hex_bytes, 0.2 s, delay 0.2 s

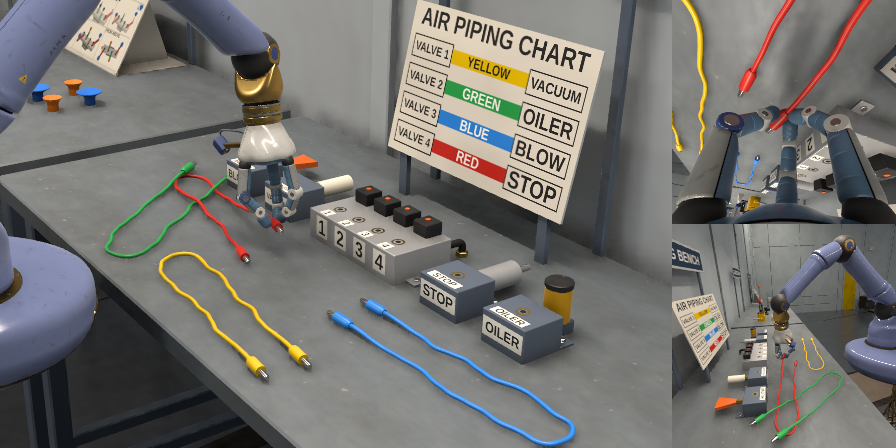R -87 659 1543, 12 97 -19, 89 -2 45, 8, tips 0 -14 146, 9 9 144, -2 10 142. Base. Camera 714, 1 40 92, 100 -1 0

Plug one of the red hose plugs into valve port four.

7C98157B375B82B8B8E8A800800800800800800800800800800800800
